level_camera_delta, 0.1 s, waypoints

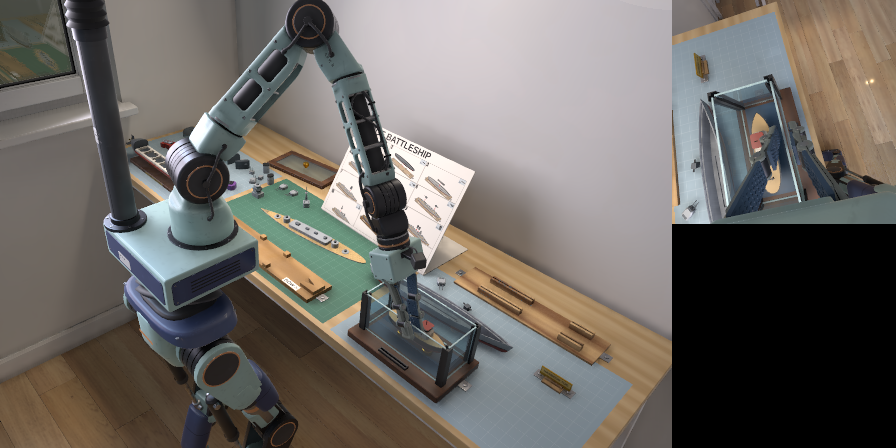R 192 818 871, 27 92 -28, -73 0 -68, 18. Base. Camera 936, 2 55 84, 100 -4 0

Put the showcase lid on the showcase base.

R500500501500500500500 B500501500
